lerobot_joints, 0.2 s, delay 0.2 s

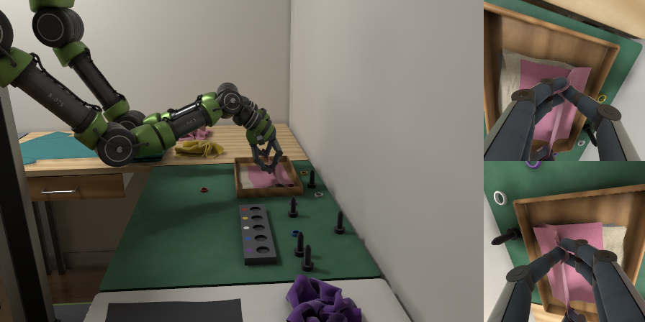R joints -27 34 73 -25 -59 -150, 723 41 71, 24 0 -97, -97 0 -24, 0, tips 0 -7 146, 12 4 147, -12 4 148. L joints -4 25 89 -10 -60 -165, 724 193 71, 24 -1 -97, 96 16 24, 0, tips 0 6 146, 12 -5 148, -12 -5 147. Torso joints 554. Base. Camera 589 -1149 509, 4 94 -33, 100 -5 -2
{"right_j1.pos": -26.8, "right_j2.pos": 34.1, "right_j3.pos": 73.0, "right_j4.pos": -25.4, "right_j5.pos": -58.8, "right_j6.pos": -149.8, "right_grip.pos": 0, "right_thumb_x.pos": 0.0, "right_thumb_y.pos": -7.4, "right_thumb_z.pos": 146.0, "right_index_x.pos": 11.5, "right_index_y.pos": 3.9, "right_index_z.pos": 147.4, "right_middle_x.pos": -11.5, "right_middle_y.pos": 4.3, "right_middle_z.pos": 147.6, "left_j1.pos": -4.2, "left_j2.pos": 24.7, "left_j3.pos": 88.6, "left_j4.pos": -10.3, "left_j5.pos": -60.2, "left_j6.pos": -165.3, "left_grip.pos": 0, "left_thumb_x.pos": 0.0, "left_thumb_y.pos": 5.6, "left_thumb_z.pos": 145.5, "left_index_x.pos": 11.5, "left_index_y.pos": -4.9, "left_index_z.pos": 148.0, "left_middle_x.pos": -11.5, "left_middle_y.pos": -4.9, "left_middle_z.pos": 146.8, "t1.pos": 554.5, "forward.pos": 0.0, "left.pos": 0.0, "turn_left.pos": 0.0}

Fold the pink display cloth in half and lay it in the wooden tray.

{"right_j1.pos": -26.9, "right_j2.pos": 33.6, "right_j3.pos": 73.5, "right_j4.pos": -25.9, "right_j5.pos": -58.5, "right_j6.pos": -149.5, "right_grip.pos": 0, "right_thumb_x.pos": 0.0, "right_thumb_y.pos": 7.7, "right_thumb_z.pos": 138.5, "right_index_x.pos": 11.5, "right_index_y.pos": -8.5, "right_index_z.pos": 141.7, "right_middle_x.pos": -11.5, "right_middle_y.pos": -8.6, "right_middle_z.pos": 141.6, "left_j1.pos": -4.2, "left_j2.pos": 24.3, "left_j3.pos": 89.0, "left_j4.pos": -10.4, "left_j5.pos": -60.0, "left_j6.pos": -165.2, "left_grip.pos": 0, "left_thumb_x.pos": 0.0, "left_thumb_y.pos": -8.7, "left_thumb_z.pos": 138.7, "left_index_x.pos": 11.5, "left_index_y.pos": 8.6, "left_index_z.pos": 141.9, "left_middle_x.pos": -11.5, "left_middle_y.pos": 5.6, "left_middle_z.pos": 142.0, "t1.pos": 554.5, "forward.pos": 0.0, "left.pos": 0.1, "turn_left.pos": 0.0}
